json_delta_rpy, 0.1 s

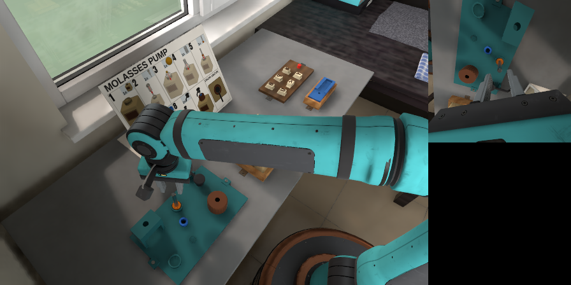R 527 292 128, 0 0 -100, 71 71 0, 34. Camera 217 403 725, 47 -38 -79, -63 -78 0

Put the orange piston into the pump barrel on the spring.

{}
